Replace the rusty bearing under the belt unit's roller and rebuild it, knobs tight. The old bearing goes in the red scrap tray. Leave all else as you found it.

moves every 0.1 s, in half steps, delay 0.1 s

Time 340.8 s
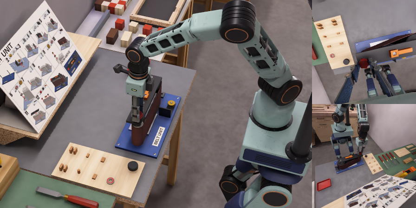C545 R492805550500600500527500596034e558686521

R500500500500450500500
R500500500500400500500
R500500500500382500500
R500500500500382500500
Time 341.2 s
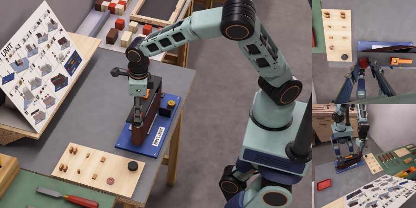C545 R492805550500600500491500600034e559685524

R501500498500380500500
R501500498500380500500
R501500498500380500500
R501500498500378500500
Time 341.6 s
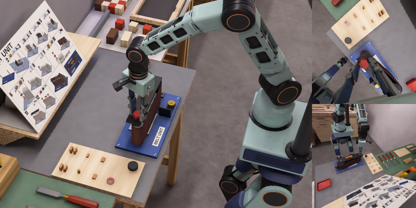C545 R492805551500600500417500556034e560683531

R501500498500378500500
R501500498500380500500
R503500499500382500500
R503500499500380500500
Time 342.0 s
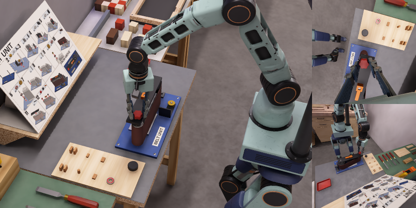C545 R491805551500600501405500470034e560682538

R503500499500380500500
R503500499500380500500
R501500498501380498500
R501498498501382498500
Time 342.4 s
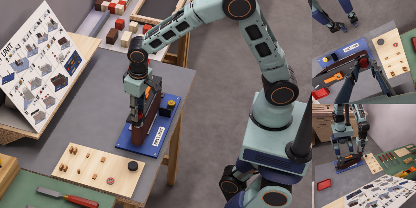C545 R490805550499600500465500406034e561681543

R501498498500380500500
R501498498500380500500
R501498498500380500500
R503498499500380500500e503500518
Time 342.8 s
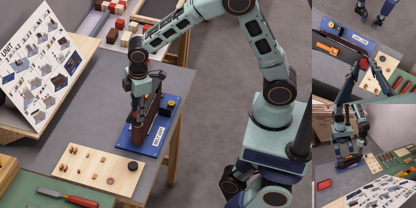C545 R491805549499600500551500414034e561682549

R500498500500382500500
R500498500500382500500
R500498500500378500500
R502498501500380500500
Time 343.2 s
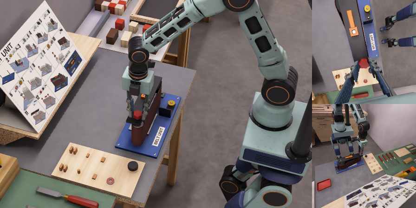C545 R492805549500600500599500486034e562682554

R500500500500380500500
R500500500500380500500
R500500500500382500500
R500500500500382500500
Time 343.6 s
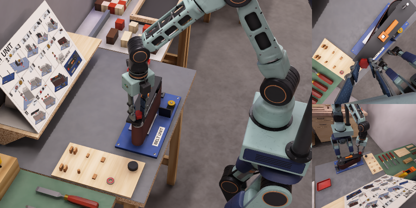C545 R492805550500600500573500569034e562683560

R500500500500382500500
R500500500500388500515e501516544
R500500500500430500513
hold
